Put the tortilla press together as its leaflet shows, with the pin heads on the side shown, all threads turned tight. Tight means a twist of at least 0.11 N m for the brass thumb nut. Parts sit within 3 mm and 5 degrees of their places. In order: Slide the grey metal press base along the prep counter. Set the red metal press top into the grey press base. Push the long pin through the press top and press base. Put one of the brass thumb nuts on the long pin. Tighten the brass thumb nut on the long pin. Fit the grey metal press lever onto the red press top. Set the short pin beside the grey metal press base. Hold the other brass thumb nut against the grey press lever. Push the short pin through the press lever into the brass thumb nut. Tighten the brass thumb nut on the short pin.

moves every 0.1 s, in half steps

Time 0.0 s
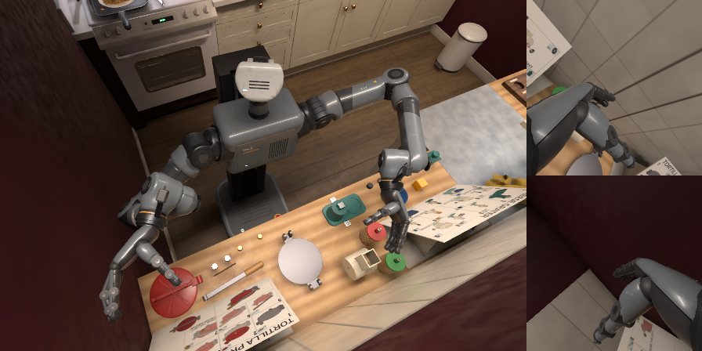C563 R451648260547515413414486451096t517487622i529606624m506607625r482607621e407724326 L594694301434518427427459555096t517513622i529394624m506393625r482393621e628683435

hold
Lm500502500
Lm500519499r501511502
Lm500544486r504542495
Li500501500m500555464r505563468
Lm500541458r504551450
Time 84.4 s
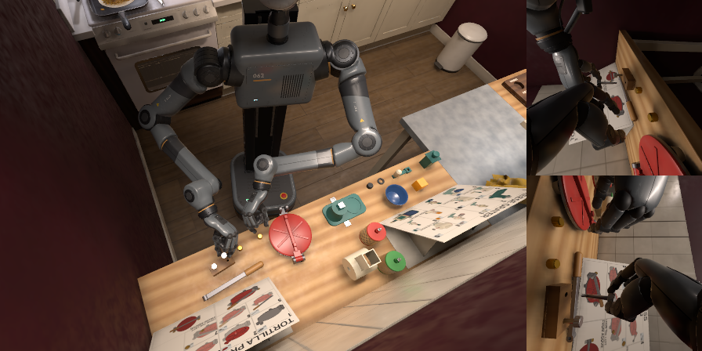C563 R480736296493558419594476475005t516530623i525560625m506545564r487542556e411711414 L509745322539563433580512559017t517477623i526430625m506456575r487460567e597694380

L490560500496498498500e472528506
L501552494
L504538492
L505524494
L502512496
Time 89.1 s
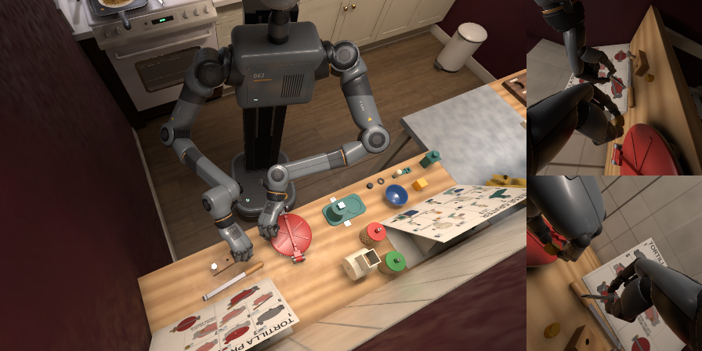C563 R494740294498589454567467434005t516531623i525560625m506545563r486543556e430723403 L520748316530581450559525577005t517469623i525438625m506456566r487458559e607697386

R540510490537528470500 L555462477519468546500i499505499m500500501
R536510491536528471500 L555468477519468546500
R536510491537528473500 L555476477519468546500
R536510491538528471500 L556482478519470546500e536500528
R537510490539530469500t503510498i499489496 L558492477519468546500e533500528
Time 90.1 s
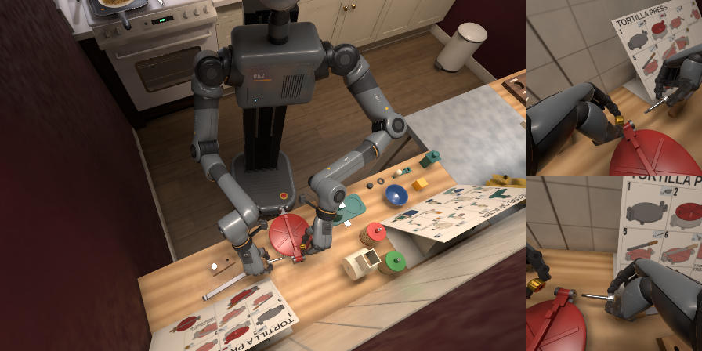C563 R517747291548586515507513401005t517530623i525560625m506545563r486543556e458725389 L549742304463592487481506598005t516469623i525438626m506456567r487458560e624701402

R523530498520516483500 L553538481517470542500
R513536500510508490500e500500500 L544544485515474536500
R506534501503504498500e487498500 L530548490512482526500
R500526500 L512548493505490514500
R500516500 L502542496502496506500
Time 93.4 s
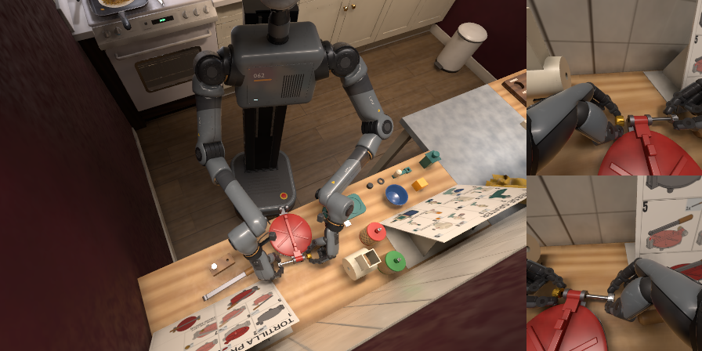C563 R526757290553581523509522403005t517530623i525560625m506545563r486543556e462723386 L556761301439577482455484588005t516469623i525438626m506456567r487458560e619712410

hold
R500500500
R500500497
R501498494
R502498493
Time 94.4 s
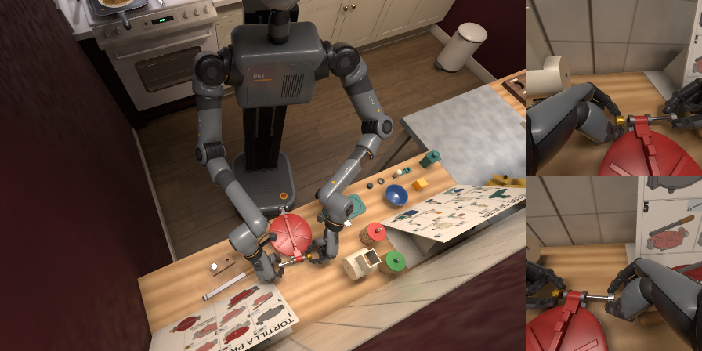C563 R527757290553581523509522403005t517531623i525560625m506545563r486543556e463723385 L556761301439577482455484588005t516469623i525438626m506456567r487458560e619712410

R498498504
hold
R498500501
hold
hold
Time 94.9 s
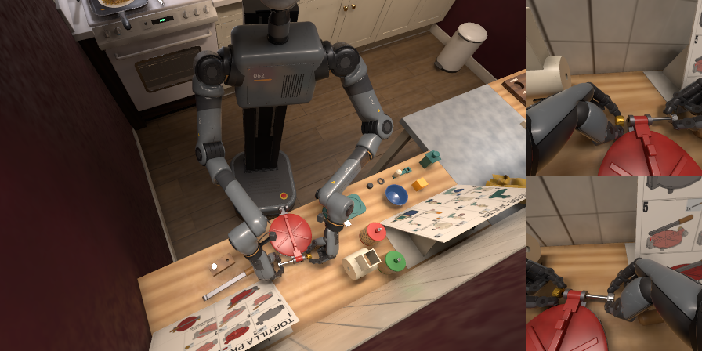C563 R526757290553581523509522403005t517530623i525560625m506545563r486543556e463723386 L556761301439577482455484588005t516469623i525438626m506456567r487458560e619712410

R501500502502500499500
R504500502
R504500502
R507500502500500497500
R507500502
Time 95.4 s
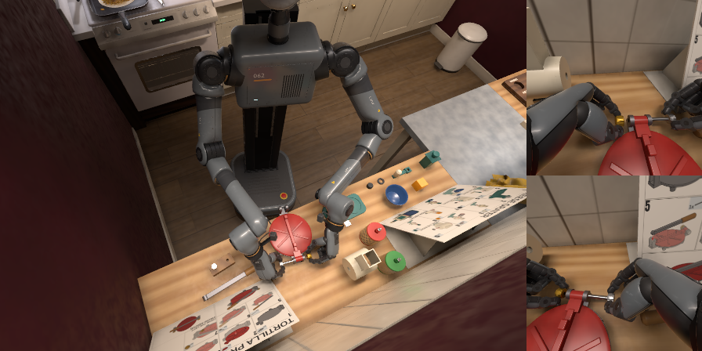C563 R528757290555580524510522403005t517530623i525560625m506545563r486543556e463723386 L556761301439577482455484588005t516469623i525438626m506456567r487458560e619712410

R507500502
R504500502
hold
hold
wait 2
R500500503500504500500
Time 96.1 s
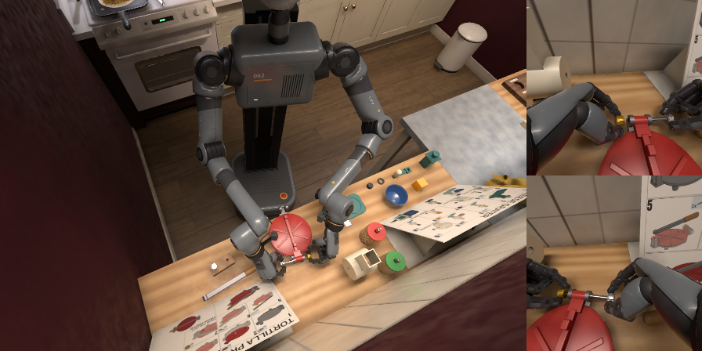C563 R528757291555580524509522403005t517530623i525560625m506545563r486543556e463723386 L556761301439577482455484588005t516469623i525438626m506456567r487458560e619712410

R498498504500506500500
R499498506500508500500e492508509
R499498506500510500500e489506508
R498500507502512499500e491508512
R498500507502512499500
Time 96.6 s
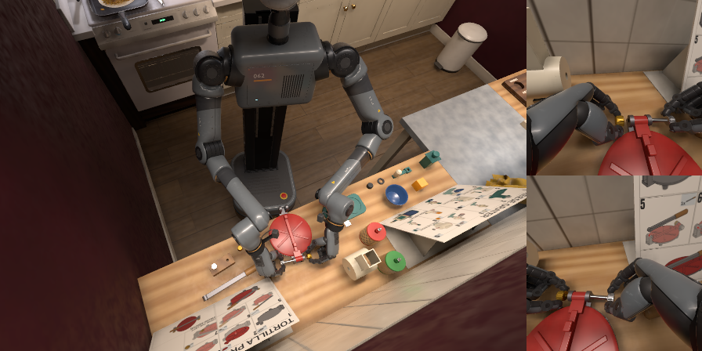C563 R528757292557580519502523403005t517531623i525560625m506545563r486543556e462725389 L556761301439577482455484588005t516469623i525438626m506456567r487458560e620712410

R499500506500508500500
R500500503
hold
hold
R500500497500492500500
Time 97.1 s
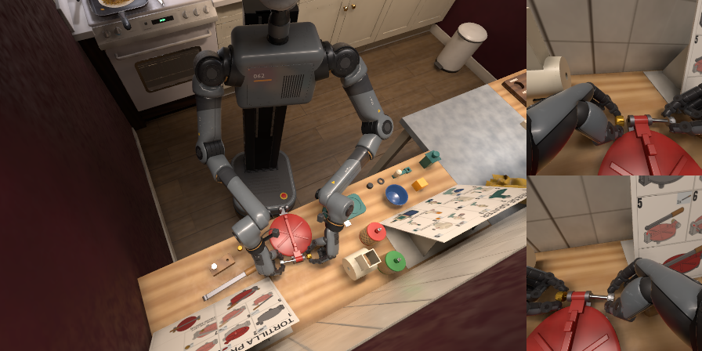C563 R528758292557580518499523403005t518531623i525561625m506545563r486543556e462726390 L556761301439577482455484588005t516469623i525438626m506456567r487458560e620713410

R502500493500486500500
R502498493500484500500
R502496493500486500500
hold
hold
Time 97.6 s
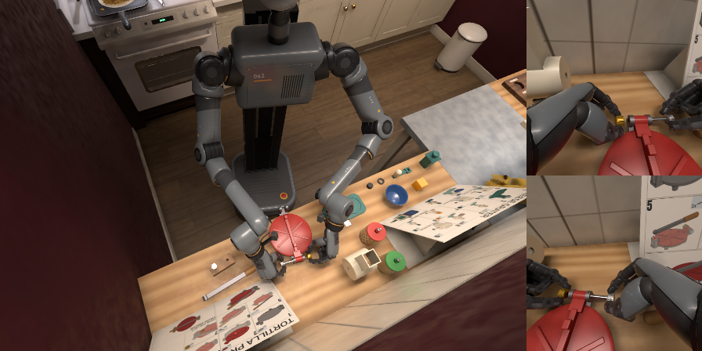C563 R528757291555580524509523403005t518531623i525560625m506545563r486543556e462723386 L556761301439577482455484588005t516469623i525438626m506456567r487458560e620713410

Rt502510497
hold
hold
R499500498500498500500
R499500498498498501500
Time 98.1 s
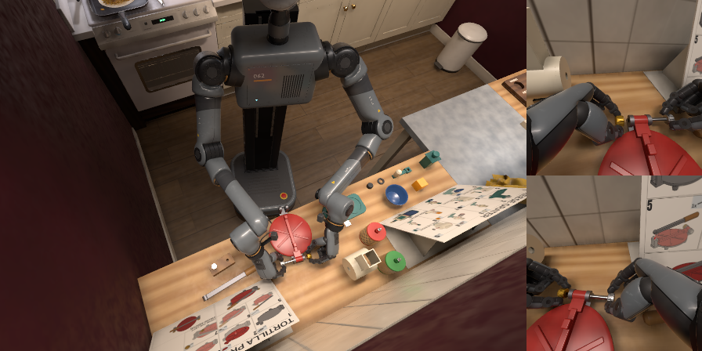C563 R528757291555580524510523403005t517531623i525560625m506545563r486543556e462723385 L556761301439577482455484588005t516469623i525438626m506456567r487458560e620713410

R500500500500498503500
R504500502500498503500
R506500501
R506500501
hold
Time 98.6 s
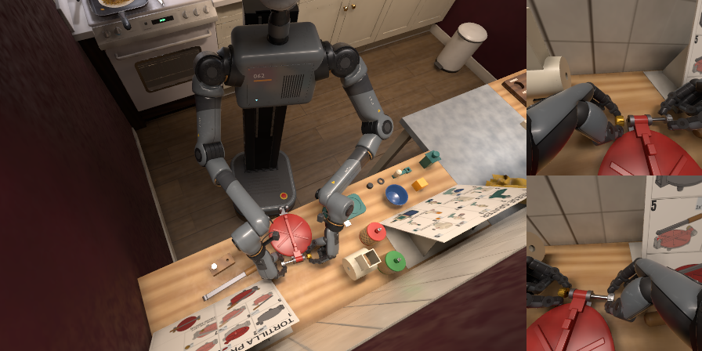C563 R529758291553581524511522403005t517531623i525560625m506545563r486543556e462723385 L556761301439577482455484588005t516469623i525438626m506456567r487458560e620713410

R501498502
R501498502
hold
hold
R500500500
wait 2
R503500500
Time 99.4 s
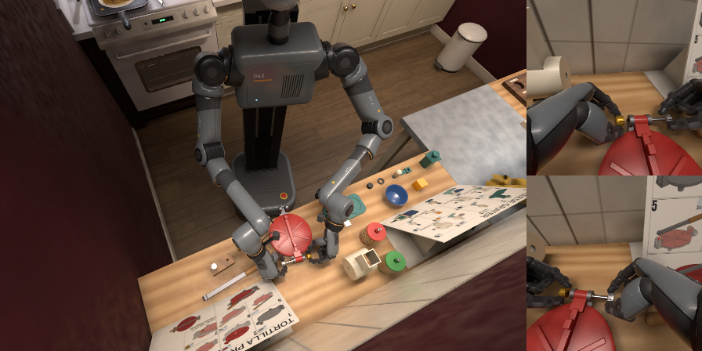C563 R529758291553581524511522403005t517531623i525560625m506545563r486543556e462723385 L556761301439577482455484588005t516469623i525438626m506456567r487458560e620713410

R507500502
R511498504
R515498506500498500500
R518500507
R518500507
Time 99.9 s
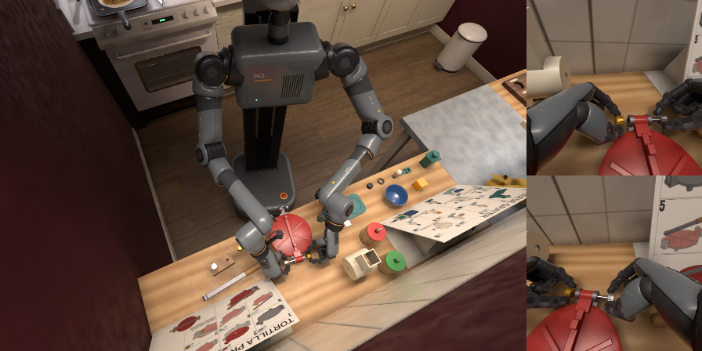C563 R532758292553581525511522403005t517531623i525560625m506545563r486543556e464723385 L556761301439577482455484588005t516469623i525438626m506456567r487458560e620713410

R516500505498500501500
R514500505
R508500504
R505500504e491494494
R504500502
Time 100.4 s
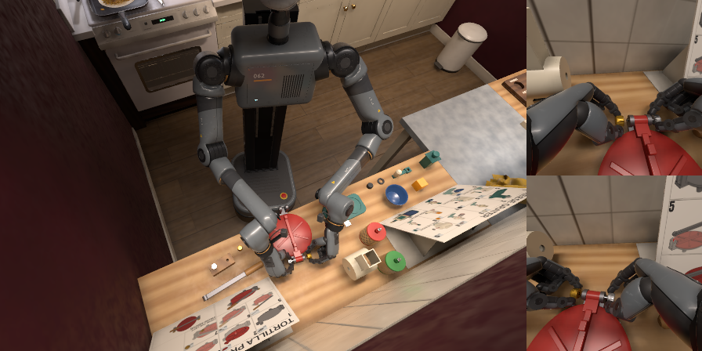C563 R536758293553581524511522403005t517531623i525561625m506545563r486543556e464722385 L556761301439577482455484588005t516469623i525438626m506456567r487458560e620712410

hold
R501500502
hold
R501500502
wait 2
L501498502
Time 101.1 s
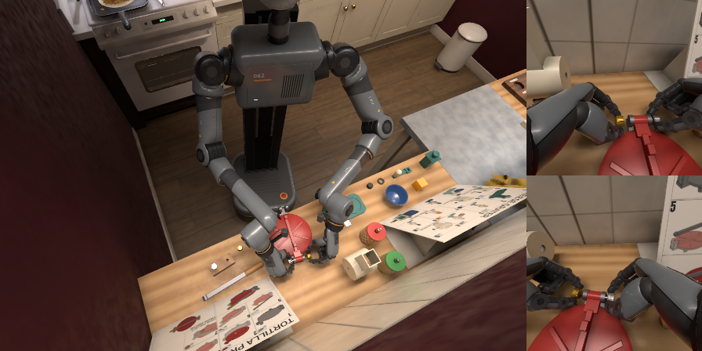C563 R536758293553581524511522403005t517531623i525560625m506545563r486543556e464722385 L556761301439577482455484588005t516469623i525438626m506456567r487458560e619712410

hold
L502496503
hold
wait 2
R501500502 L499498498
R504500502501500502500 L496498498
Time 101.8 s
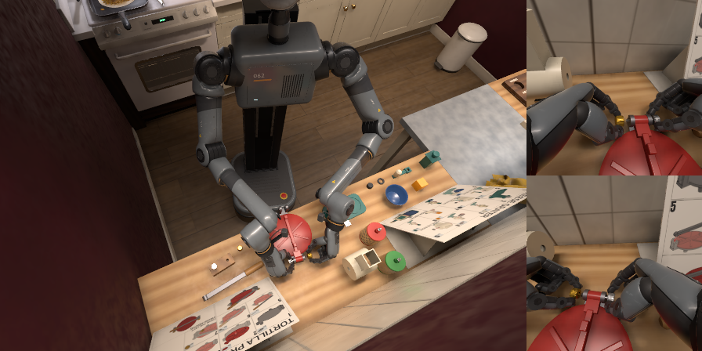C563 R536758293553581524511522403005t517531623i525560625m506545563r486543556e464722385 L557760301439577482455484588005t516469623i525438626m506456567r487458560e620712410

R506498501 L492498499
R506498501 L492498499
R504498502498500501500 L493498498
Rt501510497 L494498499
R503500500504498502500
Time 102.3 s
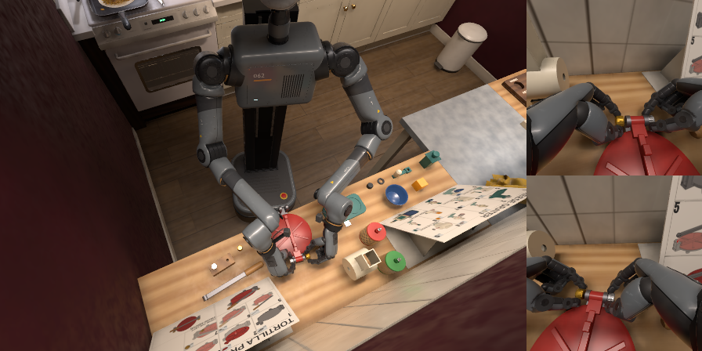C563 R537757293552582524511522403005t517531623i525560625m506545563r486543556e464722384 L555760301439577483455484588005t516469623i525438626m506456567r487458560e619713409

R503500500510498503500
R502500499519500506500 L500498500t503494498
R503502498526500508500e511466462
R503502498529500508500e511456452
R502502496532500509500 Li499507498
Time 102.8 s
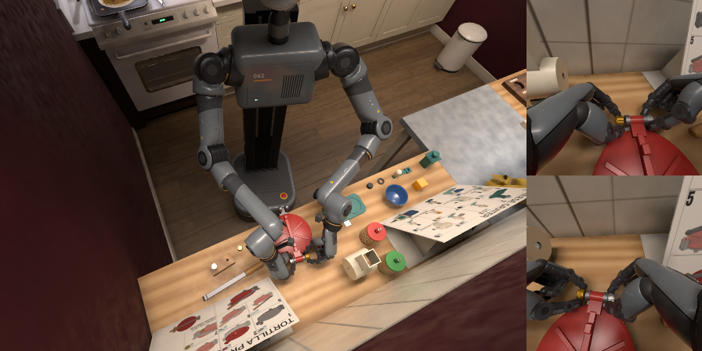C563 R537758293547579539509540409005t516531623i525560625m506545563r486543556e467715376 L555760301439577483455484588005t517468623i525437626m506456567r487458560e619713409

R502502496532500509500 Lt501493498i499508497m500500499r500500499
R502502499529500508500 Lt501492498i499509497m500500498
R503502500520500507500 Lt501491498i499509497r500499498
R501502502514500505500 Lt501494499i499506498
Lt502495499i500504499
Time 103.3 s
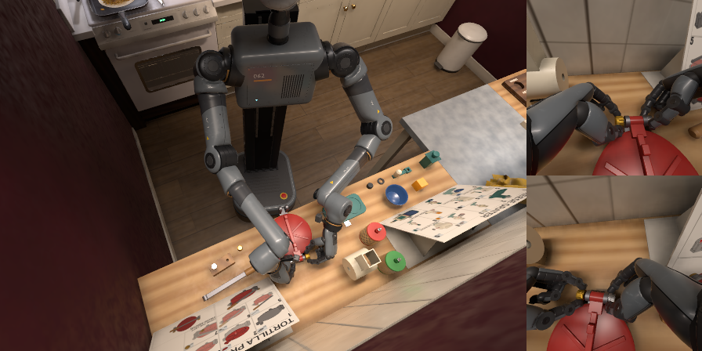C563 R537758292543571556506560420005t516530623i525560625m506545563r486543556e476704368 L555760300439577483455484588005t517468623i525438625m506456565r486457558e619713409

Lm500500501r500501501
Lm500500502r500501502
hold
Rt502508498i499492497 Lt501496499i500504499
Rt501503499i500497499 Lt500499500i500501500m500500499r500500499
Rt500499500i500501500 Lt500501500i500499500
Ri500501500 Lt500501500i500499500
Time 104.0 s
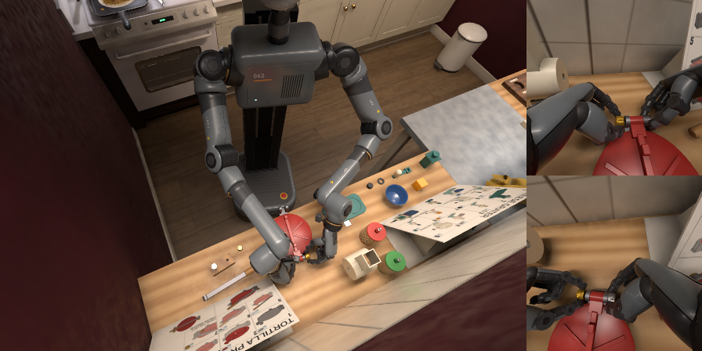C563 R537758293543570557506560421007t516530623i525561625m506545563r486543556e476703368 L555760301439577482455484588006t517469623i525437626m506456566r487458559e619713409

Rt500498500i500502500 Lt500502500i500498500
Rt500497500i500502500 Lt500503500i500498500
Rt500496500i500504500 Lt500504500i500496500
Rt500498500i500504500 Lt500504500
Rt500501500i500504501 L498500501502502499500t500505500
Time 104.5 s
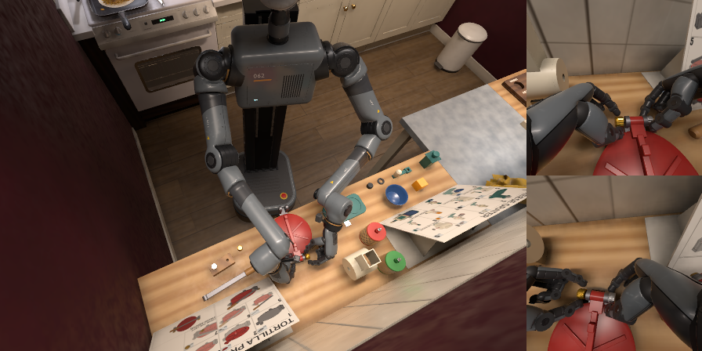C563 R537758293543570557506561421012t516526623i525564624m506545563r486543556e476703368 L555760300439577482455484588011t517471623i525433626m506456566r487458558e619713409

Rt500501500
R499500498497500500500 L498500501502500499500t500505501
R497498502482502496500i500501500m500500502r500499502e459534518 L499500498514500499500t500505501
R493498508464506492500t500499500m500499506r500499505 L498500497532500499500t500506501
R490500513446508488500t501499500m500498507r500497506 L495500494550502497500
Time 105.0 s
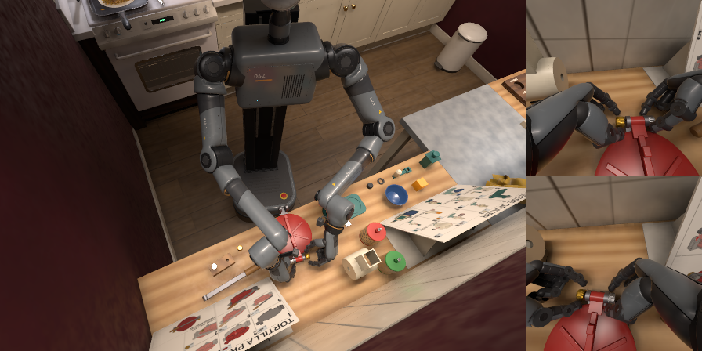C563 R537758293545576546506549413013t516527623i525567625m506544566r487542559e469711372 L555760300439579492455474586013t518473623i525432626m506456566r487458558e618709404

R488496514435510483500m500499507r500498506 L492498493564504499500
R494496515441508484500m500500505r500499505 L494498492569504499500t499501500m500500501r500500501
R497500512453506487500t500499501m500501504 L497498492566504498500t499498500i500500499m500501505r500501504
R499504506472504493500 L498498494553502498500t500497500m500500506r500501505
R500506503m500500501 L496500495539502499500i500501499m500500506r500501505
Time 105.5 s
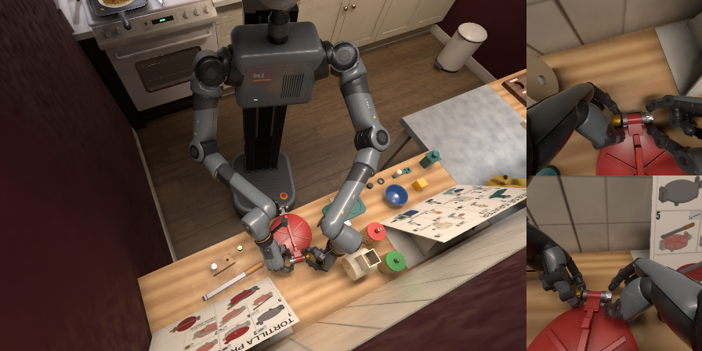C563 R535757294556583505503505400012t519527623i525568625m506544574r487540566e456726391 L554760300441571538457432559015t517476624i525432625m506456570r487459562e602696383

Rt498498501 L498500497522502499500m500500504r500501504
Rt497498501 L502500499509500498500
Rt497497500 Lr500500502
hold
Rt497496500
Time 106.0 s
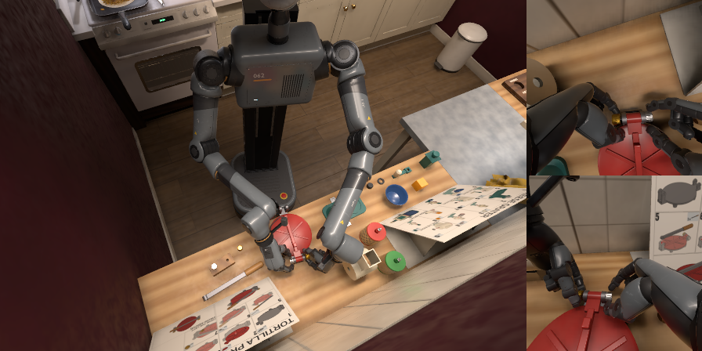C563 R535757294556583505503504400012t518527624i525568625m506544575r487540566e456726391 L553760300441567546457426552014t517475624i525433625m506456574r487460566e595693379

Li500500501
Rt497496501
hold
Lm500500501
Rt497496500 L500502497i500500499
Rt497495500
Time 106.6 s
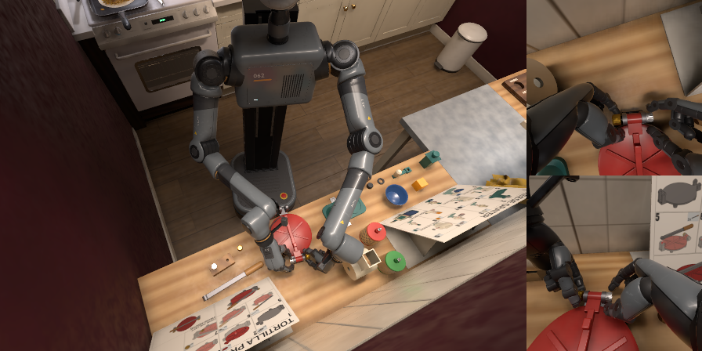C563 R536756294556583505503504400012t517527624i525568625m506544575r487540566e456726391 L554760300441567545457427552014t517475624i525433625m506456575r487460567e595693379

Rt496495500
hold
hold
Rt499502501i499493500r500500501 Lt500495500i500504500
Rt500503501
Rt500503500i499493499
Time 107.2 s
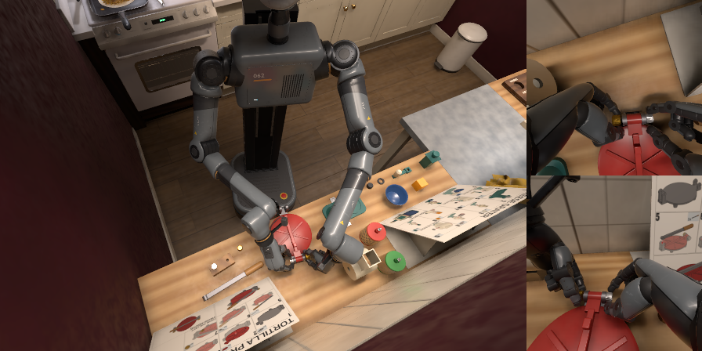C563 R536757294556583505503504400008t517529624i525564626m506544575r487540567e456726391 L554760300441567545457427552008t517471624i525435625m506456575r487460567e595693379

Rt500505500i500498499 Lt500496500i500499500
Rt499504500 Lt500496500
Rt499504500 Lt500496500
Rt500501499i500494498 Lt500498499i500503499
Rt501506498i499488497m500500498r500500498 Lt500493498i499509498m500500498r500500498
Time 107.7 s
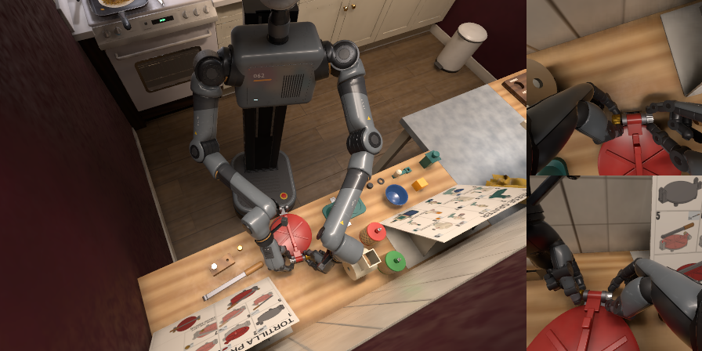C563 R536757294556583505503504400004t517533623i525564625m506544574r487540567e456726391 L554760300441567545457427552005t517467623i525435624m506456575r487460567e595693379

R501504502500500500500t502512496i499482494m500500497r500500497 Lt501491497i499511497m500500497r500500497
Rt502513496i499482494m500500497 Lm500500497
R500504503510500503500m500500497r500500497 L501498502488500497500t501489497m500500497r500500497
R502504499529500508500m500500497r500500497 L501496502467502489500i499509498m500500497r500500497
R503506498545500514500m500500497r500500497 L501494504449502485500t502488496i499510497m500500497r500500497
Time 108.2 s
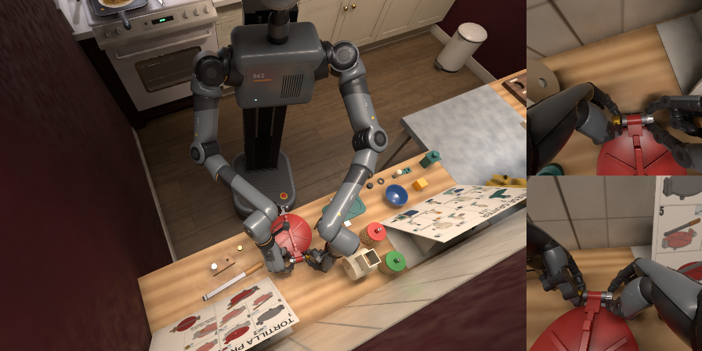C563 R536757294553583515502517401003t517534623i525562625m506544569r487540562e458724388 L554760300446577534454438564004t516467623i525437624m506456570r487460562e601696382

R504506495560500517500m500500497r500500497 L502496509434502482500t503487496i499511497m500500497r500500497e587530567
R504506495570500520500 L500498510424500479500t503485495i499512496m500500497
R503506498564498519500m500500497r500501497 L498498511428500481500m500500497r500499497
R503506500555498517500 L497500510439500485500t502484495i499513495m500500497
R501504504536498511500e552428456 L498500507460500490500t502485495i499514495
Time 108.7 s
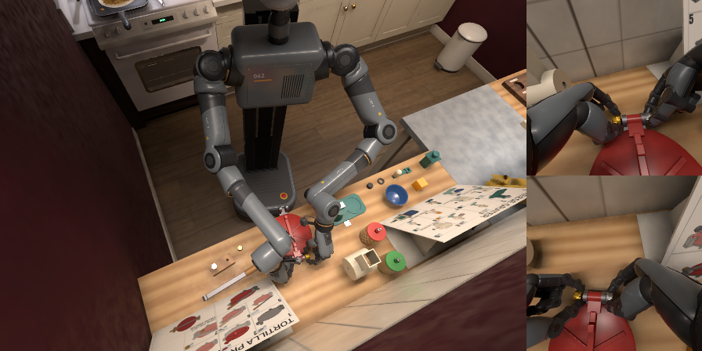C563 R536757293542570557495565424003t516533623i525562625m506544565r487541558e475704368 L553760300459590483449493586003t516466623i525437625m506456565r487459558e617705399

R500502507516500505500t503514495m500501498r500501499 L499500506482500496500m500499498r500499499
L500500503
L500500503499500498500
R502502509501498502500
L501500502
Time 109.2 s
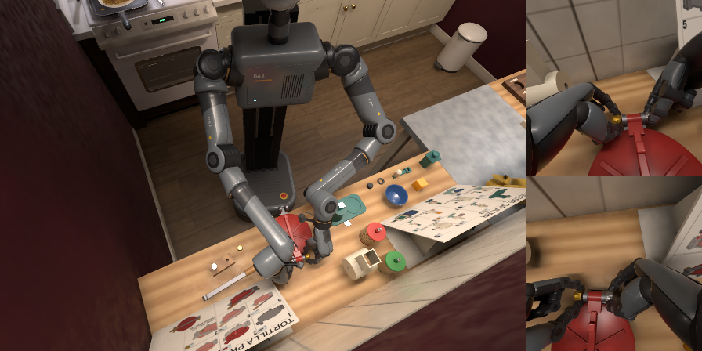C563 R536757293541569560494567426003t516534623i525562625m506545564r487542557e478699365 L553760301461590479449497586003t517465623i525437625m506455564r487458557e618707401

hold
Rt503510497i499487496r500501500 Lt502489497i499512496r500499500
Rt501504499i500495499 L501500502501502502500t501496499i500505499r500499500
R499502508497498500500t500499500i500501500r500499500 L502502499505504504500t500501500i500499500r500501500
R499502508481498494500r500499500 L504502495523502508500i500499500r500501500
R499502508462500489500t500498500i500500499e419574543 L504500492544500512500t499502500i500498500
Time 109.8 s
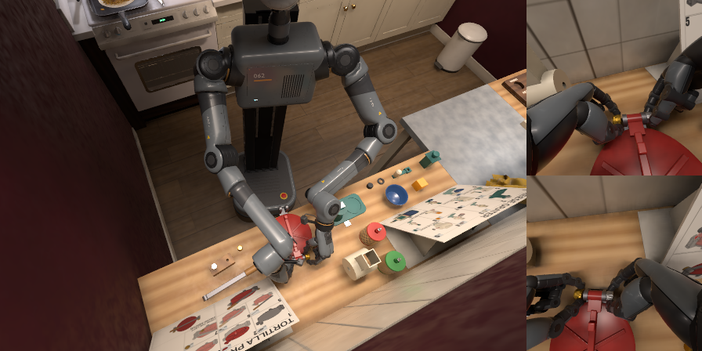C563 R536757293541572555496562422005t516533623i525565625m506545564r487542557e474703367 L554760300457589487450489586005t517467623i525435625m506455564r487458557e617705399

R497502510445500483500t500497500i500501500 L504500489562498516500t499502500i500498500
R496502511434500482500t500496500i500502500 L503498488576498518500t499503500i500498500
R498500511437500482500i500502500 L502496489573500521500t499503500i500499500
R500498510447500482500 L501494492560500517500
R502504509460500487500 L499498496547500513500
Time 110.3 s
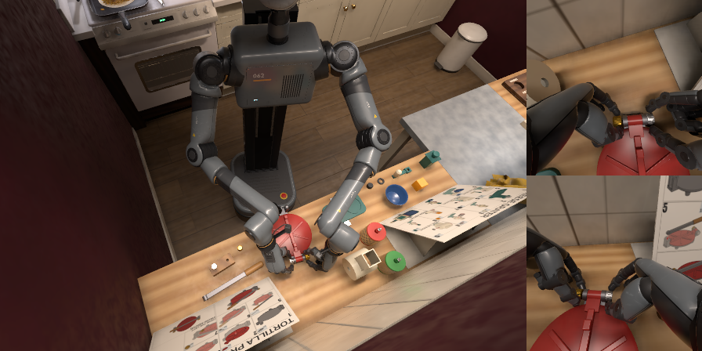C563 R536757294553584513502514401010t517529623i525567625m506545564r487542557e455722385 L554760299444574538456435561010t516471623i525433625m506455564r487458557e602694382

R502506506478500491500 L499498498526502505500t500501500m500500501r500500501
R502508503492500496500 L499500498510502503500t500502500m500501505r500501505
Rt498498501i500499500 Lm500500506r500501505
Rt498497501 Lm500501505r500501504
Rt498497501
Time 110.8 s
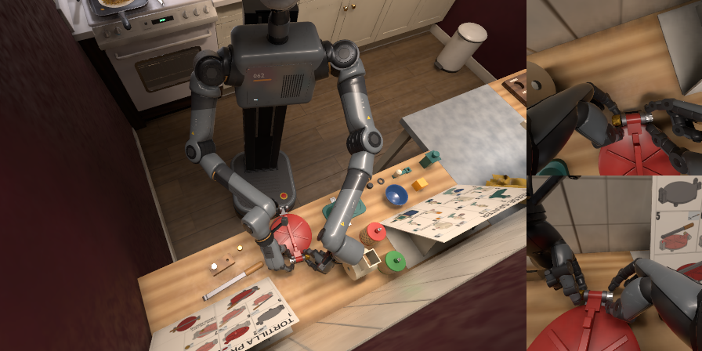C563 R536757295556583505502504400008t517531622i525567625m506545564r487542557e453724389 L554759300441566547459426553012t516473623i525433625m506456569r487459562e594692378

Rt498496501 L502500499
Rt499499501i499495500m500499511r500498510 Lt501497501i500505500m500500505r500500505
Rt500501501 Lt501496501
Ri500499500 Li500501500r500500503
Rt500502501 Lt500495500
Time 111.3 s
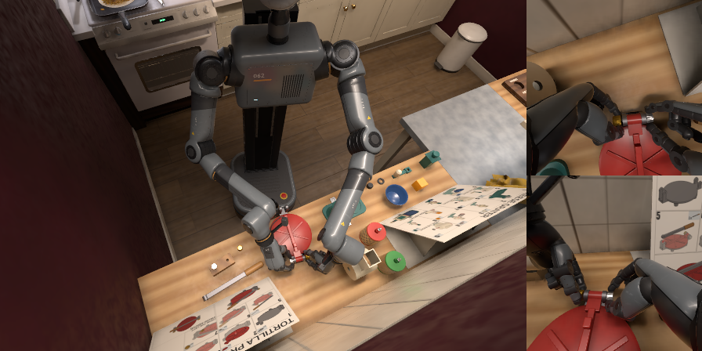C563 R536757294556583505502504400005t517533623i525565626m506544574r487540566e453724389 L554760299442567546458426553007t517470624i525436625m506457575r487460567e595692378

Rt500498500i500495499 Lt500494500
Rt500503499i499489497m500500499r500501499 Lt500495498i499508498m500500499
Rt501509497i499483495m500500497r500500497 Lt501491497i499515496m500500497r500500497
Rt501512496i499481493 Lt502487495i498520493
R500504500507500502500i499483494m500500497r500500497 L501498502492500496500t502485495i498517494m500500497r500500497
